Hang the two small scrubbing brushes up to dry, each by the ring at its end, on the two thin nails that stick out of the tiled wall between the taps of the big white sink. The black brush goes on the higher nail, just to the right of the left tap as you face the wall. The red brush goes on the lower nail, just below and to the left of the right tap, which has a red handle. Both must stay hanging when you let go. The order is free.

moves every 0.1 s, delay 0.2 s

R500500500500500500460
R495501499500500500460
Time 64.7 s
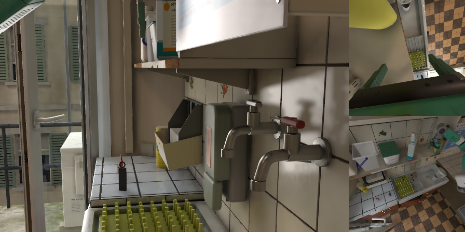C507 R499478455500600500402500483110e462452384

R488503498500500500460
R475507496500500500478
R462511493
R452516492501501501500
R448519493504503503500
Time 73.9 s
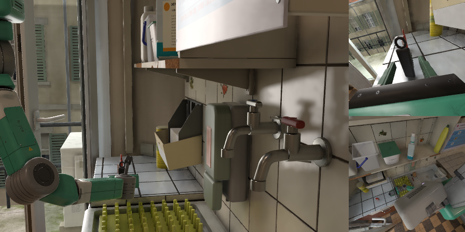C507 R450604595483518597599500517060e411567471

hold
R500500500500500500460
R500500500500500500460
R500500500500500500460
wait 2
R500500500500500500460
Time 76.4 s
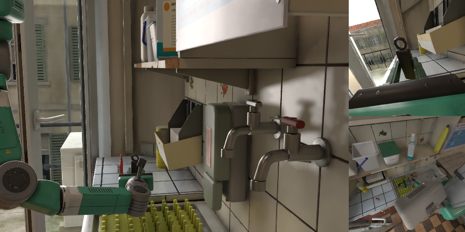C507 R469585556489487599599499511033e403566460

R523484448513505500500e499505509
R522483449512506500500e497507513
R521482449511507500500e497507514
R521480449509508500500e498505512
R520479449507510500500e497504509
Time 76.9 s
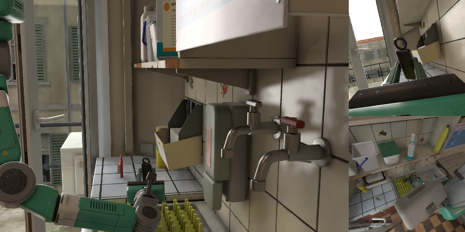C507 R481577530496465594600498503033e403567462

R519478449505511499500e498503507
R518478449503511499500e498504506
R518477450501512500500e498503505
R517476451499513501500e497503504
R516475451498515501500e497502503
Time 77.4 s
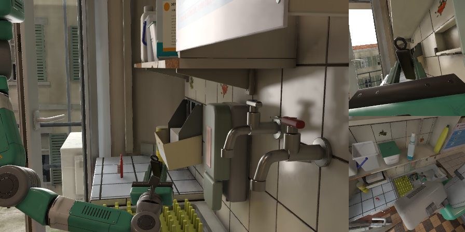C507 R492565502512456589599497484033e402569466

R516474451496516502500e498502502
R516473451494516503500e500500502
R515473452493516504500e502500501
R515472452492517504500e504499500
R514472451491517505500e506497498
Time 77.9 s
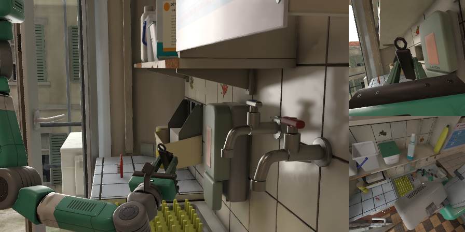C507 R499554479534462586593497462033e402569466

R514473452491517507500e509495496
R514473451491517508500e510493492
R515473451491517508500e510491487
R517473451491517508500e513488485
R521474452492517509500e515484483
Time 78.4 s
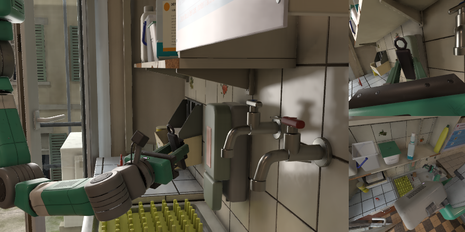C507 R506540455561480577578499438033e405567464

R530477458494515509500
R539482464495513507500
R543488475497510504500
R541494484499508502500
R530498492
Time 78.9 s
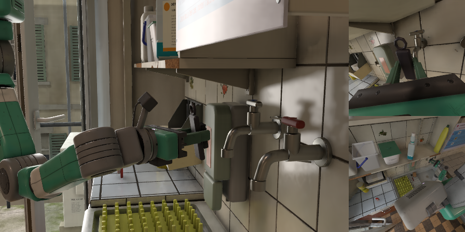C507 R521527430581499558558499419033e417555453

R519499497500503500500
R509500498
hold
hold
R501500501
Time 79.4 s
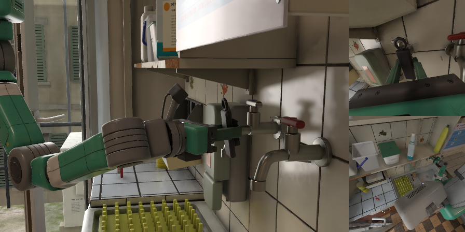C507 R532526427585500553553500415033e422551452

hold
hold
hold
R503502500499500502500
R506503500497500504500
R512505501494499506500
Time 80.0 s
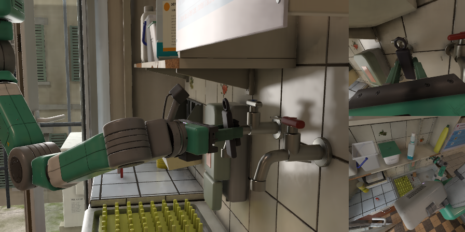C507 R533526427585500553553500415033e422551452

R517507502492499509500
R520509503490500510500
R520510503489500511500e511482490
R519510504490500511500e511481491
R518508504491500511500e512481493
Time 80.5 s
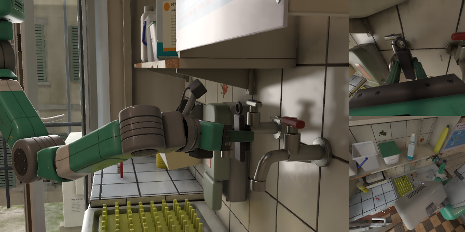C507 R540529428583518552554496416033e427544448

R518507505492500508500
R518506505494500506500
R517505504
R517503503
R516503503
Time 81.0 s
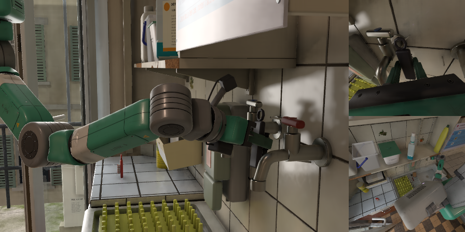C507 R549533430579537549555493417033e434535446

R516503503
R511504501
R506505501
hold
hold
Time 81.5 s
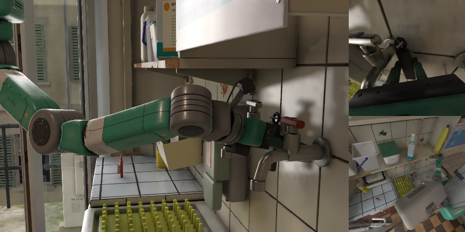C507 R556535431579537549555493417033e438530447

hold
hold
hold
R500500500499500500510
hold
hold
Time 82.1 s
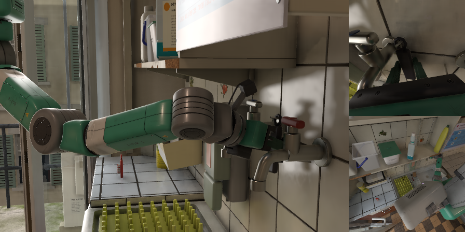C507 R557536432579537549555493417034e438530447

hold
R497500498
R490500495
R481501492
R472502490
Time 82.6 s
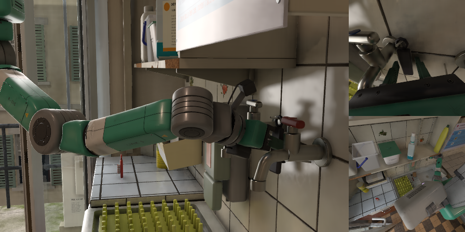C507 R556536431579537549555492417043e438530447

R462505488e474526494
R452507486
R446509490501499501500
R446511500
R451512516502497499500e472538521
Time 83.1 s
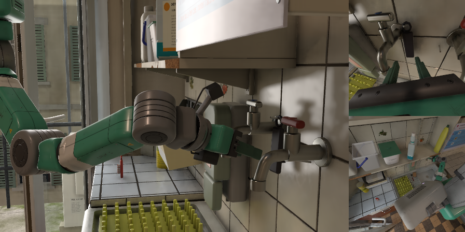C507 R538538425579538548554492416043e427541446

R459514533503496497500
R469514546504496495500
R474514551505496494500
R476514553506495493500
R477513553507495493500
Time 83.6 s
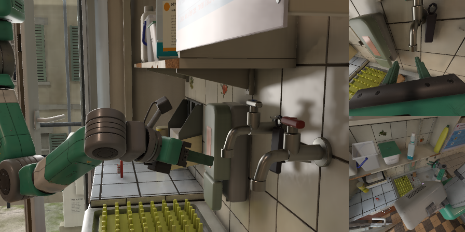C507 R517544438579532552557493418043e412560457

R476513554507495493500
R476513554507496493500
R477513553507496493500
R476513553507496493500
R476513553507496493500
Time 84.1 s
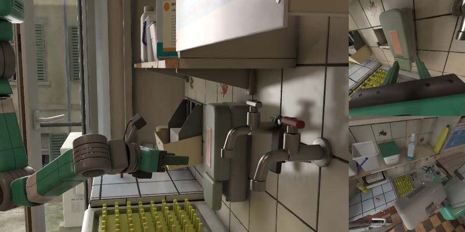C507 R505551465578517560562495421043e397573476

R476513552506496494500
R476513552506496494500
R476513552506496495500e465501531
R476514552505496495500e466499531
R477514552504496496500e467497529
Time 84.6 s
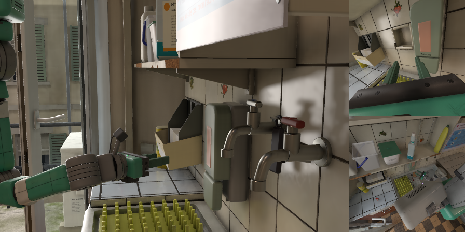C507 R491558494575500567566496425043e375579497

R476514552504496497517e467495526
R476514551504496498500
R475514551503496498500
R476514552
R476515551501497500500e471489519
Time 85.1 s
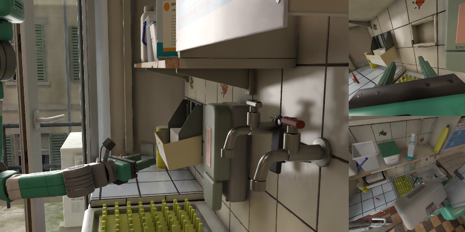C507 R481564518571492570570498429060e361577508

R476515551500496500500e473488518
R476515551500496501500e475488515
R476515551499497502500e475488512
R476516552498497502500e476488510
R476516551497497502500e479488509
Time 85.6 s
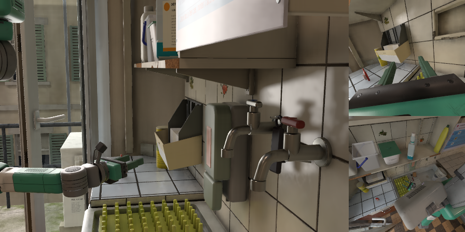C507 R469572544567492574574498433060e346571517

R476516551497496503500e481489508
R476516551497497504500e482489507
R476516552496497504500e484490507
R475517552495497505500e486490507
R476517551495496505500e489491508
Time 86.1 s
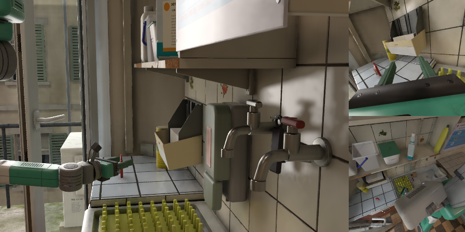C507 R455581573563500578578499437060e334564522

R476517550495496505500e491491509
R477517551494497505500e493491511
R478517552494497505500e496491513
R480517553494497504500e499492516
R482517553494497504500e503492520
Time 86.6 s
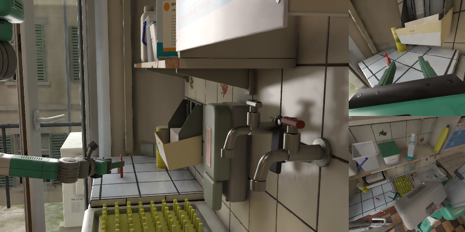C507 R443589599558512581581500442060e330560527

R485516551495498504500e505493522
R489514546495498503500e508492522
R493511535
R496507523498499502500
R498505511
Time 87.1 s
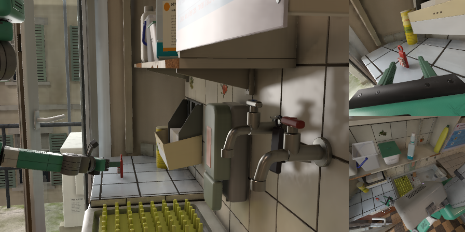C507 R437596622554521581583499445060e332557535

R499502506
hold
hold
hold
hold
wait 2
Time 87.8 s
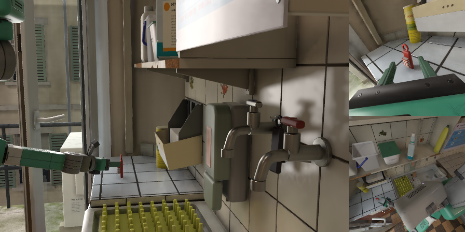C507 R436598627553523581584500445060e334556539

R500501499
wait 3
R501501501500502500500
R502502503500506500500
R502504507501511499500
R503505509501515499500
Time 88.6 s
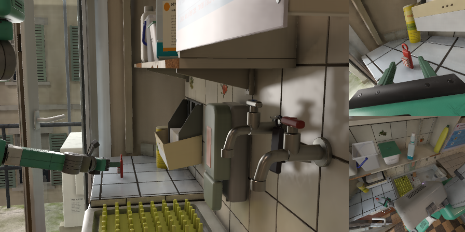C507 R436599627555523580583500444060e333556539

R504507509500518500500
R504508510500520501500e530532470
R502512510499520501500e541534472
R501513507499520500500e537520492
R501510508500519500500
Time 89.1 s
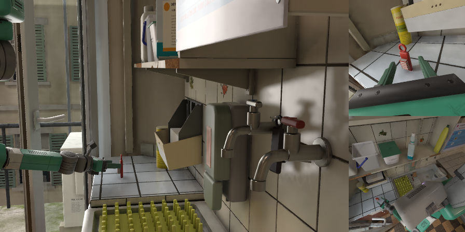C507 R438602632575522562563501423060e344566530

R503507508500516500500
R509505508500511500500
R515504509500507500500
R516503508
R514503506500501500500
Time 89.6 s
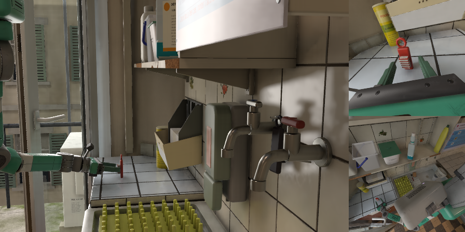C507 R441606635589523539540500409060e353564540

R508502503
hold
hold
R499500499500500500460
R500500499500500500460
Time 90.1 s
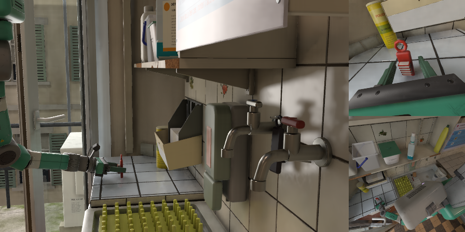C507 R445607638590522538539500408060e356563543

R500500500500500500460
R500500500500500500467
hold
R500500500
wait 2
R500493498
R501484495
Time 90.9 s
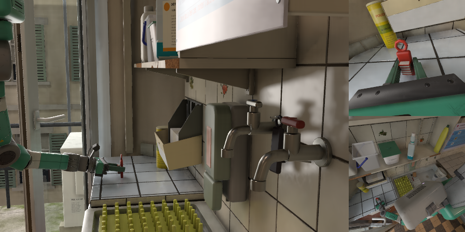C507 R445607637590522538539500408033e356563543

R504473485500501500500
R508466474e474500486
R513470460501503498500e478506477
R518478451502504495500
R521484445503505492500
